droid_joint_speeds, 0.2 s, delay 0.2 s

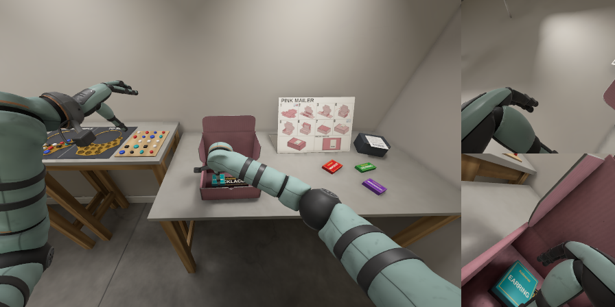R joints 77 14 -54 66 57 -92 86, 629 39 67, 0 0 -100, 100 4 0, 81, tips 13 -10 103, 18 86 105, 3 89 106. L joints 50 43 12 123 69 -93 45, 561 258 381, 68 -19 -71, -68 19 -71, 81, tips 13 10 103, 18 -89 104, 3 -89 105. Torso joints 210. Base. Camera 174 0 544, 78 -2 -62, -2 -100 1

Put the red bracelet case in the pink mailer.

[-0.46, 0.78, 0.25, 1.04, 0.32, -0.19, -0.11, 0.00, 0.000, 0.000, 0.000, 0.000, 0.000, 0.000, 0.000, 0.000, 0.000, -0.01, 0.00, 0.01, 0.00, 0.01, 0.01, -0.01, 0.00, 0.000, 0.000, 0.000, 0.000, 0.000, 0.000, 0.000, 0.000, 0.000, 0.000, 0.000, 0.000, 0.00]
